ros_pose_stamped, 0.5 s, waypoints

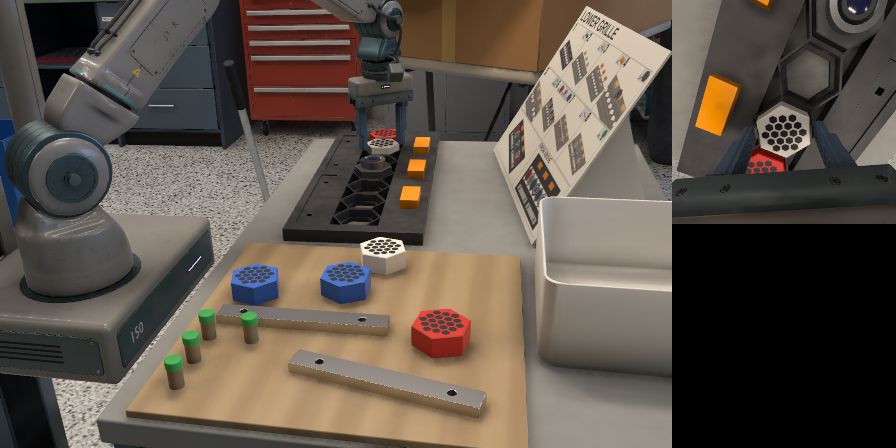R 419 484 868, 1 0 -100, -85 -53 0, 65. Camera 624 -800 1276, -21 89 -41, 98 21 -5
pose: {position: {x: 0.4185, y: 0.4837, z: 0.8680}, orientation: {x: 0.875, y: -0.484, z: 0.004, w: 0.000}}
gripper: {position: 0.0649}

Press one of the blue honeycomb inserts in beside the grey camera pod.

pose: {position: {x: 0.4248, y: 0.4543, z: 0.8980}, orientation: {x: 0.877, y: -0.481, z: 0.003, w: -0.001}}
